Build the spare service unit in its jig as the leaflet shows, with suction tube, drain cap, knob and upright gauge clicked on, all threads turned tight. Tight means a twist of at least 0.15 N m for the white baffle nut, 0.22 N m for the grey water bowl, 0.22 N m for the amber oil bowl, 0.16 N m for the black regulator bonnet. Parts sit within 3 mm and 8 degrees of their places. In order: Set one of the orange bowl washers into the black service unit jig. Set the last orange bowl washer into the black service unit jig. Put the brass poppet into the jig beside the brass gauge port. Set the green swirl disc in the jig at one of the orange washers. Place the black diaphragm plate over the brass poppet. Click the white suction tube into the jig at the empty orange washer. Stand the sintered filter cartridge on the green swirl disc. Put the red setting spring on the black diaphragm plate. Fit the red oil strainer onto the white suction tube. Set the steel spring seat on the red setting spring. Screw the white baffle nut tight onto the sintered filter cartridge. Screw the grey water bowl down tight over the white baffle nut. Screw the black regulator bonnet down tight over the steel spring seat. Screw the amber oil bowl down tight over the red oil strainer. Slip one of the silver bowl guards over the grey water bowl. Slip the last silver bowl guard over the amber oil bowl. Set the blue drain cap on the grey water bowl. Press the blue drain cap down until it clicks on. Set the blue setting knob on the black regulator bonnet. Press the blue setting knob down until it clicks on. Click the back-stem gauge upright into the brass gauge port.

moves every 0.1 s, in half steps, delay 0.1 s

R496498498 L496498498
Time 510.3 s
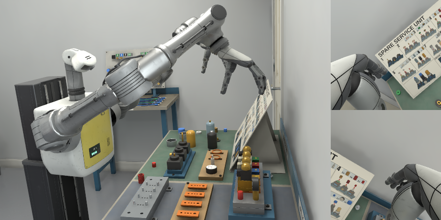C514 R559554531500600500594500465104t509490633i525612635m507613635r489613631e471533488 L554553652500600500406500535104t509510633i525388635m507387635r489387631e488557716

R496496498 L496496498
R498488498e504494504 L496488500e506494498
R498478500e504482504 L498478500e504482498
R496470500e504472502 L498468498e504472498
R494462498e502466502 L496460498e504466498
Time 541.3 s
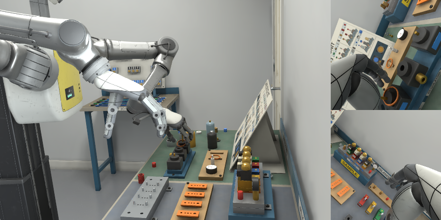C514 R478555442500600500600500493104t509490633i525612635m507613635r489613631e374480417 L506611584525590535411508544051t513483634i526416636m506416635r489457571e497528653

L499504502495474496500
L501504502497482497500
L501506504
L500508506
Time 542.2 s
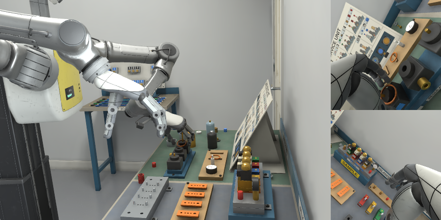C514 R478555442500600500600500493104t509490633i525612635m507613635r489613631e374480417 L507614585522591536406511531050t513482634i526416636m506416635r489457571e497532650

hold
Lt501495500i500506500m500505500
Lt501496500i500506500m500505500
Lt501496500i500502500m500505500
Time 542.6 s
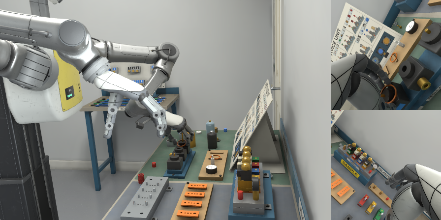C514 R478555442500600500600500493104t509490633i525612635m507613635r489613631e374480417 L507613585522590536406511531036t514475634i526422636m506423635r489457571e497532650

Lt500500499i500503499m501500500
L498500501t500496499i499505499m500501499r500500499
Lt501491498i499507498m500504498r500500497
Lt501488498i499508498m500506498
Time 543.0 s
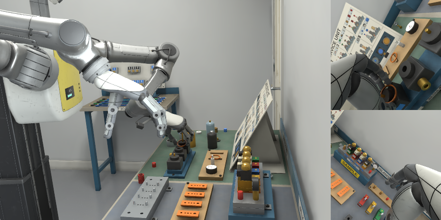C514 R478555442500600500600500493104t509490633i525612635m507613635r489613631e374480417 L507614585522590536406511531035t515474634i526422636m507423635r489457570e497532650

Lt500490498i499508498r500500497
Lt500491498r500500497
Lt500491498r500500497
Lt500491498r500500497
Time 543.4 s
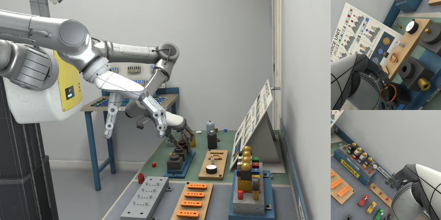C514 R478555442500600500600500493104t509490633i525612635m507613635r489613631e374480417 L507614585522590536406511531034t515473634i526422636m507423635r489457566e497532650

Lt500491498r500499497
Lt500491498r500499497
L497496503t500491498r500499497
L497492503498500499500t500491498r500499498
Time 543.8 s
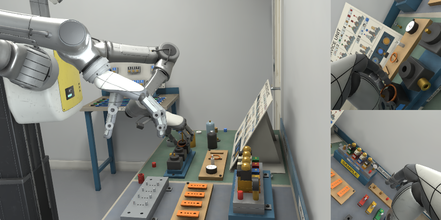C514 R478555442500600500600500493104t509490633i525612635m507613635r489613631e374480417 L507614585522590536406511531034t515473634i526422636m507423635r489455562e497532650

L498492506491500504500t500491498r500499498
L499492510481500507500t500491498r500499499
L503494513477500508500t500490498m500504499r500499499e479484552
L503496513477500508500t500490498e479480554
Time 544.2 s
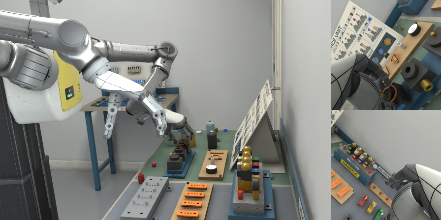C514 R478555442500600500600500493104t509490633i525612635m507613635r489613631e374480417 L507612586519595526405511530034t515474634i526424635m507424635r489454560e494530658

L503496513477500508500t500490498
L503496511475500508500t500490498
L503496511475500509500t499491498i500505499m500503499
L503496513476500510500t499493499i500504500
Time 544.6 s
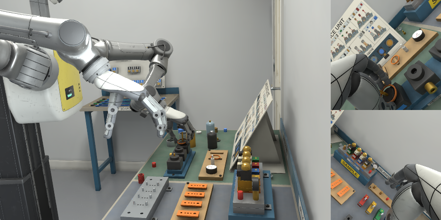C514 R478555442500600500600500493104t509490633i525612635m507613635r489613631e374480417 L508612587512599509404509528034t515474634i526424635m507424635r489454560e488528670

L503496513477500508500t499492498i499505499
L503496513478500506500t499491498
L502496509484500504500t499490498
Lt499492498
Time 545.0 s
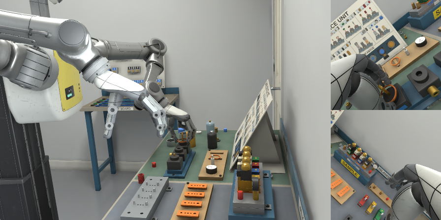C514 R478555442500600500600500493104t509490633i525612635m507613635r489613631e374480417 L509611589507600495404508527034t515474634i526424635m507424635r489454560e482527679

Lt499493499i500504500m500502500
Lt499493499
Lt499493499
L498500501501500502500t499493498m500503499
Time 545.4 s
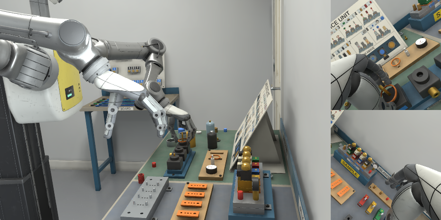C514 R478555442500600500600500493104t509490633i525612635m507613635r489613631e374480417 L509611588507600495404508527034t515474634i526424636m507423635r489454560e482527679

L498500499503500505500t499493498
L498502499t499493499e510492488
L500502500t499493499r500500501
L500504500t499493499
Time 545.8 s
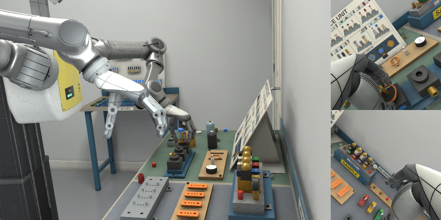C514 R478555442500600500600500493104t509490633i525612635m507613635r489613631e374480417 L509612588505600496404506527034t515474634i526424636m507423635r489454560e483526678

L498504501t499493499
L497504503t499493499
L497504503t499493499
L498504501t499493498
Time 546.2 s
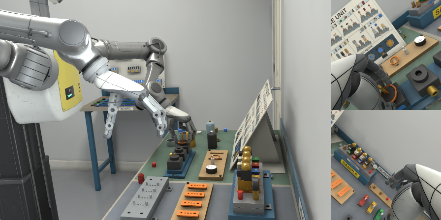C514 R478555442500600500600500493104t509490633i525612635m507613635r489613631e374480417 L509613588505600496404506527034t515474634i526424636m507423635r489454561e483527678

Lt499492498
L499502502t499493498
L499500502t499493499
Lt499493499
Lt499492499i499505499r500500499
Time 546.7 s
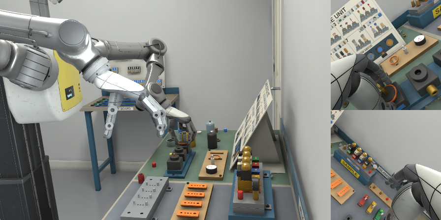C514 R478555442500600500600500493104t509490633i525612635m507613635r489613631e374480417 L509614588505600496404506527034t515474634i526424636m507423635r489454561e483527678

Lt499494499i499504499m500502500
Lt500498500i500501500m500501500r500499500
L498498501500498500500t500501500i500499500m500499500r500500501
L498498501500496500500
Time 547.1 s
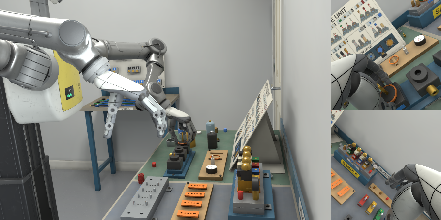C514 R478555442500600500600500493104t509490633i525612635m507613635r489613631e374480417 L509614588505600496404506527035t514475634i526423636m507423635r489453561e483527677

Lt500501500i500499500m500499500
L498498501500498500500t500501500i500499500m500499500
L498498501500496500500t500503500i500497500m500497500
Lt499505500i500494500m500495500r500501503
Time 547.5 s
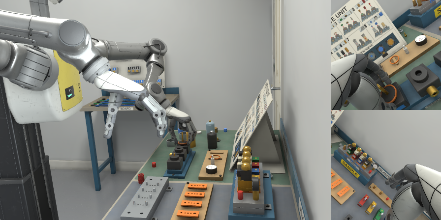C514 R478555442500600500600500493104t509490633i525612635m507613635r489613631e374480417 L509613588505600496403506525038t514476634i526422636m507422635r489454561e484528677

L499496502500498500500m500496500r500501505
L499482502i499498500m500498500r500502507
L499464504
L498444501r500501504e501456502
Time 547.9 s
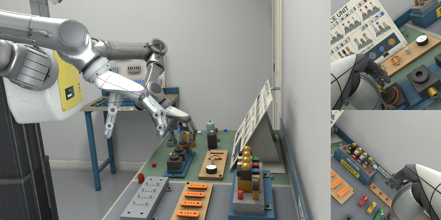C514 R478555442500600500600500493104t509490633i525612635m507613635r489613631e374480417 L509611588505600497403505523047t513481634i526417636m507417635r489456568e483525677

L498432499500498500500r500501503e501448502
L505436495500496500500e503452497
L515452492500492500500r500500501e511460484
L528478483500480500500e527484464
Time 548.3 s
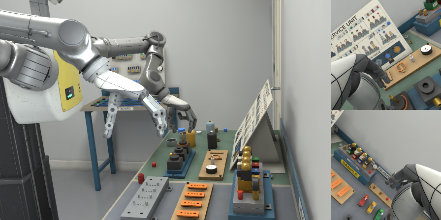C514 R478555442500600500600500493104t509490633i525612635m507613635r489613631e374480417 L510598587505600496402506521047t513481634i525417636m507417635r489457571e484515677

L536496475501470502500
L539510471501464502500
L539514473502464501500
L536518475502464501500
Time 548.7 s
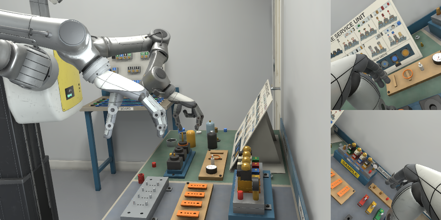C514 R479555442500600500600500493104t509490633i525612635m507613635r489613631e374480417 L518599582504600498400504499047t513481634i525417636m507417635r489457571e492518665

L536520475500464500500e533518433
L536522477500464500500e529520435
L536524477502464501500
L534526476501464502500
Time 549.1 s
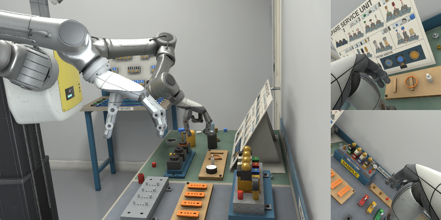C514 R478555442500600500600500493104t509490633i525612635m507613635r489613631e374480417 L526603576503600499404503473047t513481634i525417636m507417635r489457571e498522651

L534526476499464502500
L533528480500464500500
L530532481500464500500
L526534482499464502500e508536440
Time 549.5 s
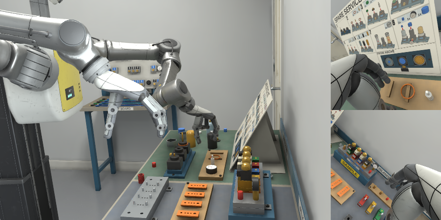C514 R478555442500600500600500493104t509490633i525612635m507613635r489613631e374480417 L534611571501600500416501445047t513481634i525417636m507417635r489457571e501530640

L523536484499466502500e505534443
L515536490500474500500e502532457
L507532496500482500500e500528471
L502518499499490498500
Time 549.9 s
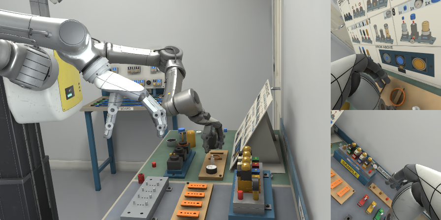C514 R478555442500600500600500493104t509490633i525612635m507613635r489613631e374480417 L538618568499600500428500430047t513481634i525417636m507417635r489457571e501536631

hold
hold
hold
L499510502
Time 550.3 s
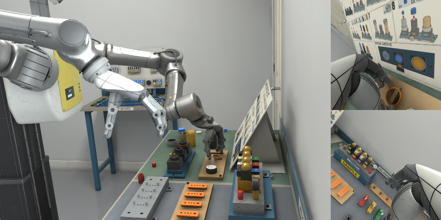C514 R478555442500600500600500493104t509490633i525612635m507613635r489613631e374480417 L538619568500600500431500428047t513481634i525417636m507417635r489457571e501537630

L502522501
L502524501
L499518502
L497508503500500500500
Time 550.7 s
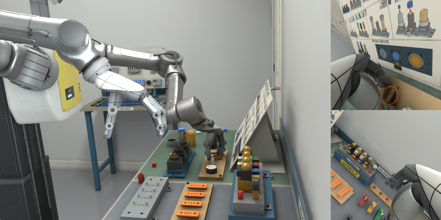C514 R478555442500600500600500493104t509490633i525612635m507613635r489613631e374480417 L539623567500600500430500428047t513481634i525417636m507417635r489457571e501540629

hold
Li500500499
hold
Lt500498500i500503500m500502500
Lt501495500i500504500m500505500
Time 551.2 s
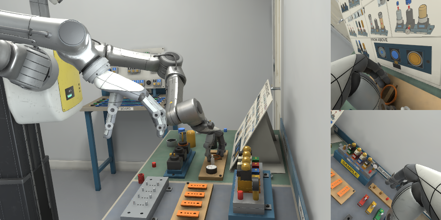C514 R478555442500600500600500493104t509490633i525612635m507613635r489613631e374480417 L538624568500600500430500428046t513481634i525419635m507418635r489457571e501540629

Li500504500
Lt501495500i500505500m500505500
Lt501495500i500504500m500505500
Lt501495500i500504500m500505500
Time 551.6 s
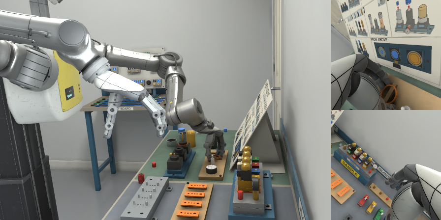C514 R478555442500600500600500493104t509490633i525612635m507613635r489613631e374480417 L538624567500600500430500428037t514477634i525424635m507424635r489457571e501540629

Lt501494500i500505500m500505500
Lt500499500m500499500
Lt501495499i500501500m500501499
Lt501490498i499502499m500503499r500500498
Lt501485497i499504499m500506498r500500497
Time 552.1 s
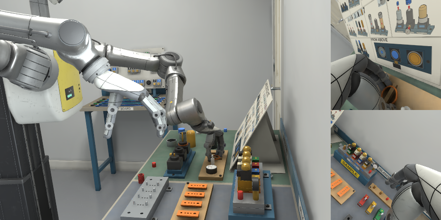C514 R478555442500600500600500493104t509490633i525612635m507613635r489613631e374481417 L538624568500600500430500428035t514477635i526426636m507426635r489457571e501540630

Lt501486497r500500497
L499496504t501487497i499506498m500506498r500500497
L496480501t501487497r500500497
L490458497500504500500t501488498i499506499r500500497
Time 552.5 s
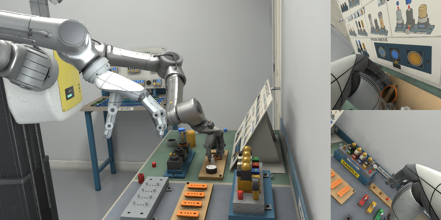C514 R478555442500600500600500493104t509490633i525612635m507613635r489613631e374481417 L538624568500600500430500428033t514475634i525425635m507426635r489456567e501540630

L470446489500518500500t501488498r500499497e507462506
L450444480500530500500t501488498r500499497e506458508
L435450473500536500500t501487497r500499497e505468505
L428460469500538500500t501487497r500499497e504476501
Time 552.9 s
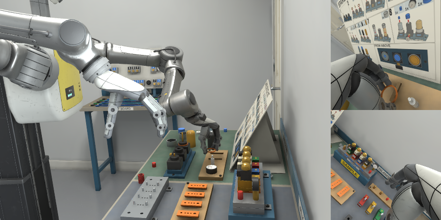C514 R478555442500600500600500493104t509490633i525612635m507613635r489613631e374480417 L531613564500600500420500439034t514475634i525425636m507426635r489456563e502532632

L424470468499538502500t501488497e504480495
L424474468499538502500t501488497m499507498r500499499e503486490
L420478467499538502500t501488498r500499499e503488488
L420484467500536500500t500488498e503492480
